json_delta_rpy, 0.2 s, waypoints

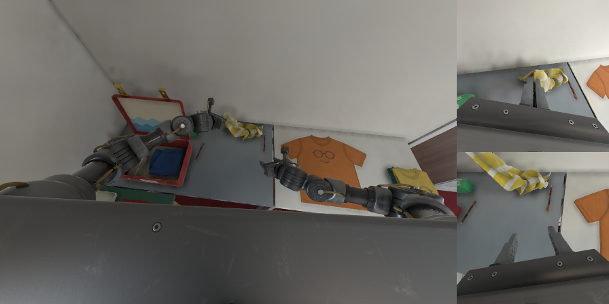R 439 -173 163, 64 20 -74, 30 -96 0, 60. L 655 62 214, 69 -37 -62, -46 -89 1, 3. Base. Head 3 61. Camera 115 3 827, 48 3 -88, 5 -100 0

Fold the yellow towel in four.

{"right": {"position": {"x": 0.0, "y": -0.1, "z": 0.0}}, "left": {"position": {"x": -18.6, "y": 0.2, "z": 23.2}, "rotation": {"roll": -0.4, "pitch": -1.0, "yaw": -6.1}, "grip": 0.01}}
